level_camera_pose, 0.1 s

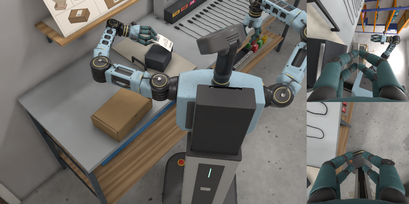R 453 957 1182, 0 100 0, 88 0 -48, 20, tips 18 -18 131, 19 18 131, -19 18 131, -19 -18 131. L -30 962 1205, 95 31 -1, 31 -95 2, 0, tips 19 8 130, 19 -5 130, -19 -7 130, -19 7 130. Base. Camera 1122, -3 78 63, 100 3 0
R613739545500600500588500452020t500500500i500500500m500500500r500500500 L493740551595531499531405502000t500500500i500500500m500500500r500500500 B500500500

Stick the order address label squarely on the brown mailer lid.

R614739546500600500588500452020t500500501 L510739551588543523540410515000t500497499i500504498m500506497r500496498
